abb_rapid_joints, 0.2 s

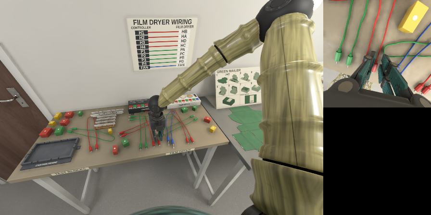R joints 133 28 32 125 113 45 68, 583 -139 33, -3 1 -100, -2 -100 -1, 18. Torso joints 599. Base. Head -17 38. Camera 133 -26 610, 75 -23 -61, -29 -96 0
MoveAbsJ [133.4,28.3,32.3,125.0,112.6,45.4,67.7], vmax, fine, tool0;
g_MoveTo 17.9;
Set_torso [598.8];
Set_base [0.0,0.0,0.0];
Set_head [-16.9,37.9];

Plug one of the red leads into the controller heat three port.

MoveAbsJ [132.9,28.0,31.8,125.4,111.5,44.3,68.6], vmax, fine, tool0;
